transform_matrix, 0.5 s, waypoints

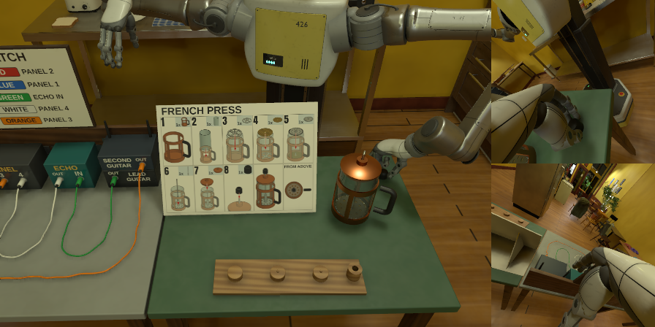R 383 -411 325, 0 0 -100, 100 0 0, 104, tips 9 -10 133, 25 112 135, 7 113 135, -11 113 131. L 338 357 26, 0 0 -100, 49 87 0, 19, tips 16 -33 134, 26 -68 135, 6 -70 135, -11 -47 60. Base. Camera 1242 217 803, -71 -23 -67, -30 95 -2
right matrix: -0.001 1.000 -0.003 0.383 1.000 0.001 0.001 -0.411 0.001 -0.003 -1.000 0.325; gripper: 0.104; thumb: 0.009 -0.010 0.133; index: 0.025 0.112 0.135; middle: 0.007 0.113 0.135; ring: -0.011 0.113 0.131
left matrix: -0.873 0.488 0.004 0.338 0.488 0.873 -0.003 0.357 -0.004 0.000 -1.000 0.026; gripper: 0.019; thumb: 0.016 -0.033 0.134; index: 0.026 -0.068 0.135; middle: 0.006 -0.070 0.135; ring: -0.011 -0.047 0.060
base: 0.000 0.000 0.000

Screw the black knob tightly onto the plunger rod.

right matrix: -0.001 1.000 -0.003 0.382 1.000 0.001 0.003 -0.411 0.003 -0.003 -1.000 0.325
left matrix: -0.873 0.487 0.004 0.373 0.487 0.873 -0.002 0.338 -0.005 0.001 -1.000 0.119; gripper: 0.004; thumb: 0.017 -0.060 0.124; index: 0.024 -0.056 0.131; middle: 0.006 -0.056 0.129
